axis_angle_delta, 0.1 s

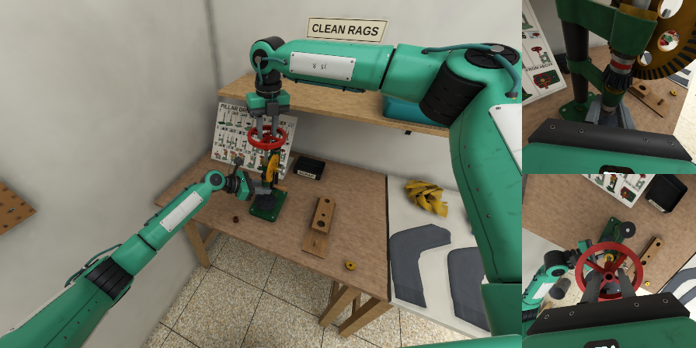R 669 -71 371, -1 0 -100, 19 -98 -1, 32. L 668 -73 134, 18 -89 -41, -98 -20 1, 27. Head -5 42. Camera 139 -7 691, 74 -6 -67, -9 -100 0

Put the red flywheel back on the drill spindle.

right position: -0.1 0.2 -0.1; rotation: 0.13 -0.99 0.10 0.4; gripper: 2.3
left position: 0.0 0.0 -0.2; rotation: 0.96 0.14 0.26 0.2; gripper: 0.0
